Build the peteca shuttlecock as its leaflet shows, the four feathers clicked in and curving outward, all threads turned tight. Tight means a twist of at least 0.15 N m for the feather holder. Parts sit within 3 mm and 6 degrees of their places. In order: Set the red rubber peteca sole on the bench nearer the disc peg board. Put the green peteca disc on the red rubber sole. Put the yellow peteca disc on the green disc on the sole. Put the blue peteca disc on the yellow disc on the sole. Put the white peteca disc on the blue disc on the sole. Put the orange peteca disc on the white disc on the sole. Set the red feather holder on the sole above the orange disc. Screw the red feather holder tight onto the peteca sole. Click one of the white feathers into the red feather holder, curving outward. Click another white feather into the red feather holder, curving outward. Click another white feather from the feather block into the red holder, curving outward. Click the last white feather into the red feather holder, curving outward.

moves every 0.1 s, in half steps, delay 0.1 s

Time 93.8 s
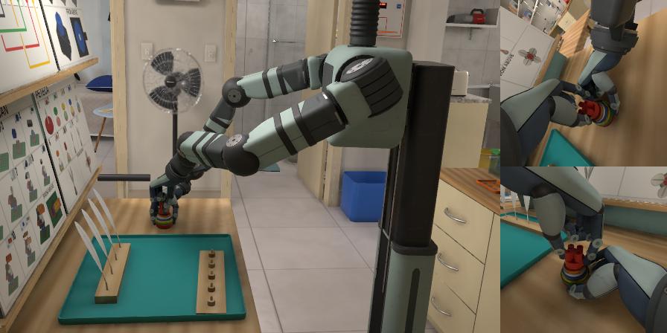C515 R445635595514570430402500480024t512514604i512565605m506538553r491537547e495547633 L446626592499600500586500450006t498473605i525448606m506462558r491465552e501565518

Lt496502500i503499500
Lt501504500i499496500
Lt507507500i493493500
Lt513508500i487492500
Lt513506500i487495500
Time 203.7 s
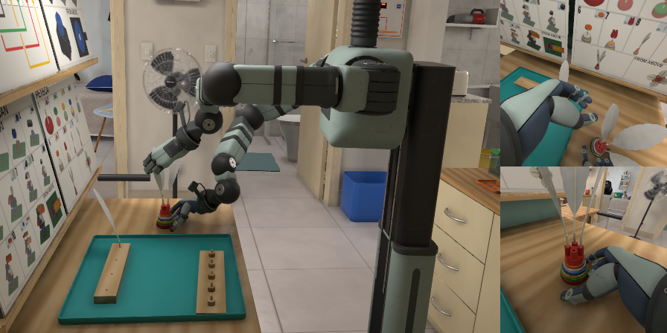C515 R449636593436571470457500590042t515502605i514578606m505536561r492534555e503563639 L441590572458566562562471573019t512477605i520446606m505445606r492466555e491527504

R497502503501460498500t498507500m500500497 L456492413503532493500e534498385
R497502503499460497500t498502500i499496500r500500498 L459494421503536493500
R494502504499460497500t498494499i499504499m500500497r500500498 L461498428503538493500
R493502506501458498500m500500499r500501498 L462498430503538493500
R494502504501458498500t498493499i499507499m500500502r500500501 L463500433503536493500
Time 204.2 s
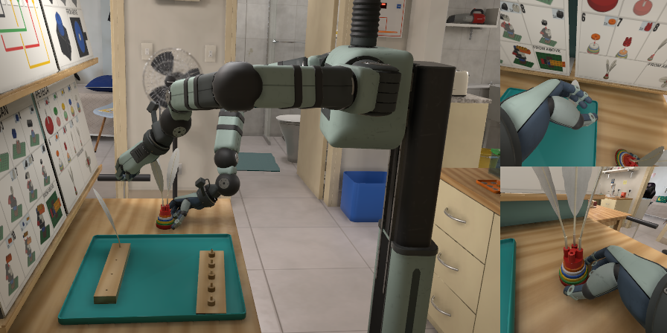C515 R449636594450571450429500570032t514509605i514570606m505536557r492534551e493541633 L430588551481567572577465553019t512477605i520446606m505445606r492466555e498525479

R494500504499458497500m500500503r500500502 L462502435503536493500
R495500502498460499500 L467510439502532494500
R496498500498460499500m500500502r500500502 L472522449502526494500
R496498500500458500500m500500502 L482538463501518496500
R496498499500458500500 L488548476499510497500
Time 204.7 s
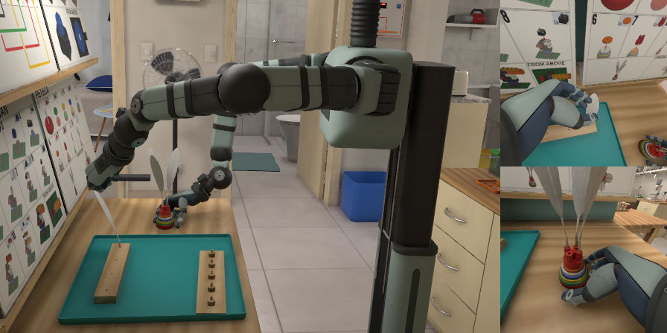C515 R448636595471571436409501541042t513502604i513577605m505536559r492534553e491536621 L422591534507565576587459527019t512477605i520446606m505445606r492466555e500526475

R496498499498460499500t500499500i500501500m500500502r500500502 L493550485
R496498499498460499500 L497544490500500500500
R496500500500460500500 L500534494
R496498499500460500500 L501522496
R499498497498462499500 L503512499
